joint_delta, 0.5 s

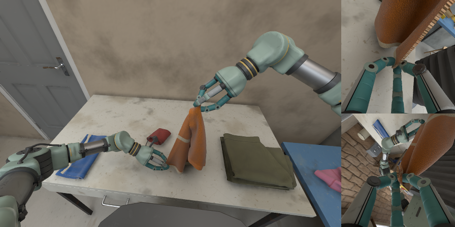R joints 88 37 -71 94 -81 89 1, 480 -43 1200, -20 72 -67, -89 -42 -19, 1, tips 0 -5 146, 4 11 147, -8 -1 146. L joints 52 41 -84 85 -67 54 -130, 441 66 855, -12 -84 -52, -50 -41 76, 0, tips 0 4 148, 11 -9 148, -4 -5 148. Torso joints 448. Base. Head 6 42. Camera 110 9 1490, 74 8 -67, 10 -99 0

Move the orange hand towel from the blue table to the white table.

R500500500499500501499536t500526482i471474471m534487471 L501496501492501505496543t500469477i465523469m533521467 B500500500
